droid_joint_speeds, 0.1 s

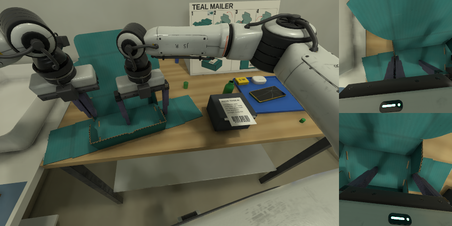R joints 94 17 -94 85 -86 88 -117, 484 -42 15, 0 0 -100, 7 -100 0, 128. L joints 93 33 -85 98 -96 93 -112, 510 132 59, 18 1 -98, 5 -100 0, 3. Torso joints 237. Base. Head -17 49. Camera 143 -23 404, 63 -19 -75, -29 -96 0

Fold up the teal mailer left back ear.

[-0.01, -0.01, 0.00, -0.02, 0.00, 0.00, -0.01, 0.00, -0.12, 0.06, -0.07, 0.12, -0.11, -0.11, 0.07, 0.97, 0.000, 0.000, 0.000, 0.00, 0.00, 0.00]
